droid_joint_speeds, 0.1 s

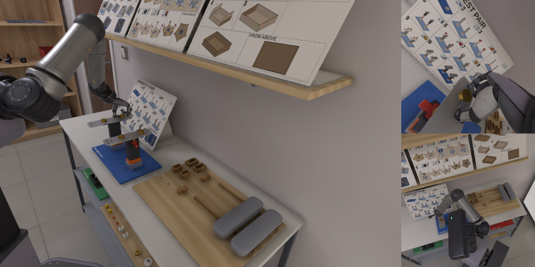R joints 134 15 16 111 79 46 -49, 513 -192 172, 1 0 -100, 69 -72 1, 19, tips 14 17 91, 14 61 92, 5 36 60, -8 34 54. Torso joints 820. Base. Camera -466 -669 655, 88 9 -47, 13 -99 5

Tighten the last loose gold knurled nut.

[0.13, 0.57, -0.33, -0.02, -1.55, -1.23, -0.92, 0.77, 0.000, 0.000, 0.000, 0.000, 0.000, 0.000, 0.000, 0.000, 0.000, 0.000, 0.000, 0.000, 0.000, 0.000, 0.000, 0.00]
